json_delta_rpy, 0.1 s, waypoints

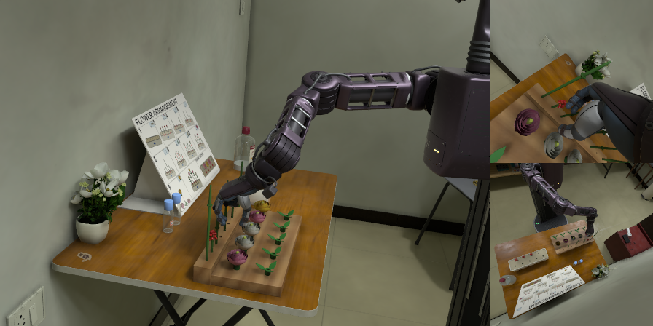R 561 71 126, -4 -19 -98, 98 -21 0, 29, tips 13 19 105, 20 60 105, 5 60 106, -9 33 56, -18 33 50. Base. Camera 559 1144 616, -1 -95 -31, -100 -1 7

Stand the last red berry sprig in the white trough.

{"arm": {"position": {"x": 42.2, "y": -9.2, "z": -31.6}, "rotation": {"roll": 0.0, "pitch": -0.3, "yaw": 0.1}, "grip": 0.35, "thumb": {"thumb_x": 0.3, "thumb_y": 0.4, "thumb_z": 0.0}, "index": {"index_x": 0.0, "index_y": -0.3, "index_z": 0.0}, "ring": {"ring_x": 0.0, "ring_y": -0.1, "ring_z": 0.0}, "little": {"little_x": 0.6, "little_y": 0.1, "little_z": -1.8}}, "base": {"forward": 0.0, "left": -0.1, "turn_left": 0.0}}
